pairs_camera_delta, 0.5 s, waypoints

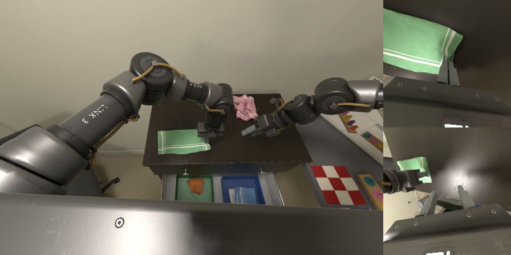R 247 25 626, -49 39 78, 87 8 49, 50. L 72 61 722, -9 55 83, 99 -2 12, 2. Base. Camera 1050, 0 -54 -84

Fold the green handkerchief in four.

R: position x=+0 y=+0 z=+0 | L: position x=+0 y=+0 z=+0 rotation rx=+0.1 ry=+0.0 rz=+0.0 grip=+40 | base forward=+0 left=+0 turn_left=+0.0
